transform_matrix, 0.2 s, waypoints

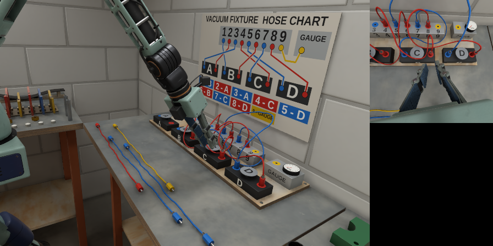R 541 -258 964, 50 -17 -85, 1 -98 20, 23. Base. Camera -4 -705 1287, 66 66 -36, 72 -69 6
matrix: 0.865 0.005 0.502 0.541 0.103 -0.980 -0.167 -0.258 0.492 0.197 -0.848 0.964; gripper: 0.023
base: 0.000 0.000 0.000

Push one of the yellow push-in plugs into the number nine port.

matrix: 0.904 0.100 0.416 0.532 0.201 -0.958 -0.206 -0.255 0.378 0.270 -0.886 0.964
